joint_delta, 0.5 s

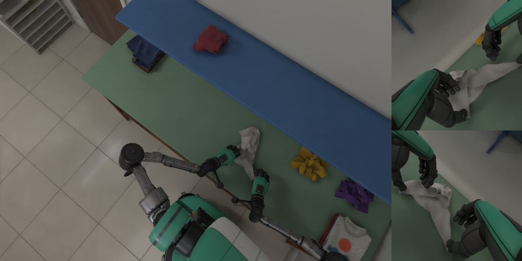R joints 97 39 -112 132 4 -73 99, 470 4 26, 40 14 -91, 86 28 42, 40, tips 14 20 124, 21 74 125, 4 74 125, -13 74 121, -28 77 109. L joints 108 76 -122 138 0 -41 88, 484 154 31, 39 -16 -91, -85 32 -42, 40, tips 15 -19 124, 21 -75 125, 4 -74 125, -13 -75 122, -27 -77 109. Torso joints 163. Base. Camera 218 193 1219, 21 17 -96, 60 -80 0

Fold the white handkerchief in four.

R497502493498493503500516t494484500m500500500l500500500 L497495502496499500502500t500500500m500499499r500500500l499501500
